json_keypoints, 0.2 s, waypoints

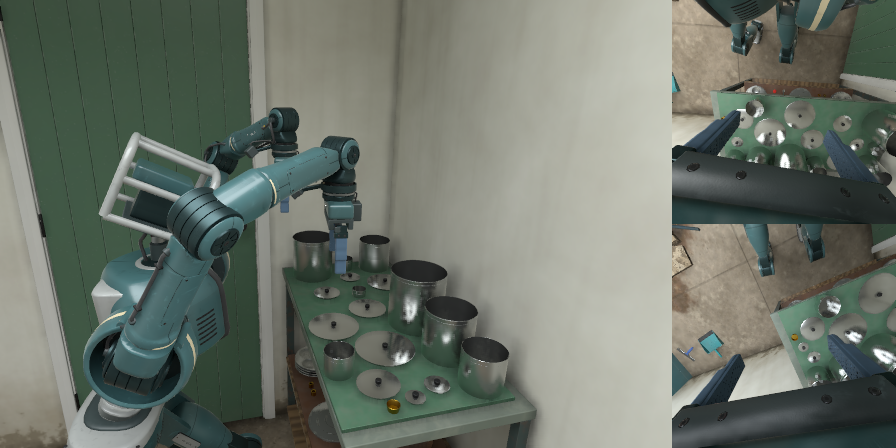R 408 -90 1224, 0 0 -100, 0 100 0, 110. L 298 188 1267, 0 0 -100, 0 100 0, 110. Base. Camera 321 -872 1536, 10 95 -30, 99 -10 2
{"right": {"points": [408.1, -90.5, 1343.7, 407.8, -155.4, 1223.7, 407.8, -25.4, 1223.8]}, "left": {"points": [298.4, 188.3, 1386.8, 298.2, 253.4, 1266.8, 298.2, 123.4, 1266.7]}, "base": [0.0, 0.0, 0.000]}

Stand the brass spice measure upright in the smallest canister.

{"right": {"points": [406.7, -89.3, 1344.3, 406.6, -154.3, 1224.4, 406.6, -24.3, 1224.3]}, "left": {"points": [297.0, 189.5, 1387.0, 297.0, 254.5, 1267.0, 297.0, 124.5, 1267.0]}, "base": [30.2, -25.4, -0.003]}
